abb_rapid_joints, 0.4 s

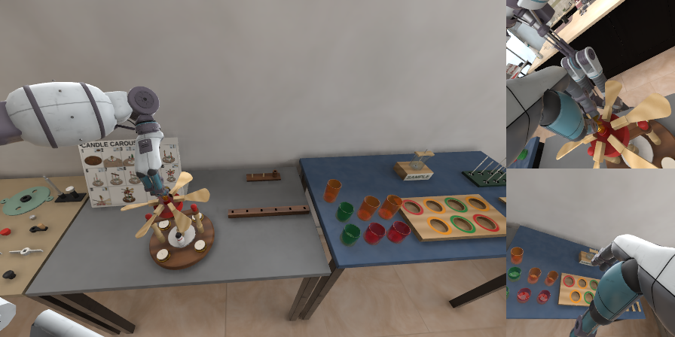R joints 1 114 15 120 91 -55 42, 561 -409 1331, 0 0 -100, 100 0 0, 119, tips 21 -14 152, 30 130 154, 6 130 155. L joints 97 78 -101 105 126 -97 -120, 431 433 1081, -2 -11 -99, 82 57 -8, 0, tips 21 -50 153, 33 -68 154, 9 -68 154. Torso joints 569. Base. Head 18 42. Camera 106 26 1556, 71 23 -67, 31 -95 0
T_ROB_R: MoveAbsJ [0.6,113.6,15.0,120.0,90.7,-55.4,41.7], vmax, fine, tool0;
T_ROB_R: g_MoveTo 119.0;
T_ROB_R: Set_thumb [21.3,-13.5,151.9];
T_ROB_R: Set_index [29.9,129.6,153.6];
T_ROB_R: Set_middle [5.7,130.3,154.5];
T_ROB_L: MoveAbsJ [96.8,77.6,-100.7,104.6,125.5,-97.1,-120.5], vmax, fine, tool0;
T_ROB_L: g_MoveTo 0.0;
T_ROB_L: Set_thumb [20.9,-49.7,153.2];
T_ROB_L: Set_index [33.1,-68.2,154.5];
T_ROB_L: Set_middle [8.6,-68.4,154.4];
Set_torso [569.1];
Set_base [0.0,0.0,0.0];
Set_head [18.0,42.0];

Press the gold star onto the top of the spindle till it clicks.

T_ROB_R: MoveAbsJ [0.4,113.6,15.0,120.0,90.7,-55.3,41.7], vmax, fine, tool0;
T_ROB_R: Set_thumb [21.3,-13.4,152.0];
T_ROB_L: MoveAbsJ [96.8,77.7,-100.6,104.6,125.6,-97.2,-120.5], vmax, fine, tool0;
T_ROB_L: Set_thumb [23.3,-71.8,144.9];
T_ROB_L: Set_index [30.8,-56.1,149.7];
T_ROB_L: Set_middle [7.7,-57.5,149.2];
